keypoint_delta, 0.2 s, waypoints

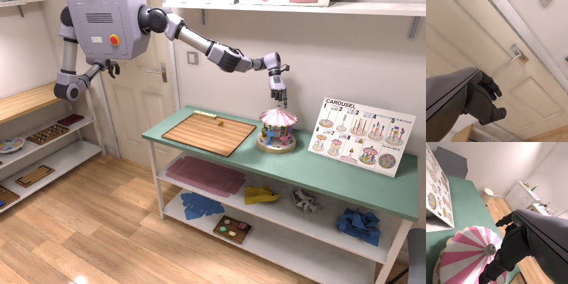R 333 623 1403, 4 100 -1, 12 -1 -99, 71, tips 15 -12 123, 26 104 125, 5 44 76, -11 40 66, -27 37 59. L -659 580 1827, -2 92 38, -36 35 -87, 25, tips 15 -27 124, 22 -67 125, 5 -67 125, -11 -40 66, -27 -37 59. Base. Camera 885, -2 52 85, 100 4 0

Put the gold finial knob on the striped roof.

R500498502496500495499500505t500503501i499496501m500500498r500500500l499500500 L500500500502498504498502496t500501500i500500500m500499500r500500500l500500500 B500500500
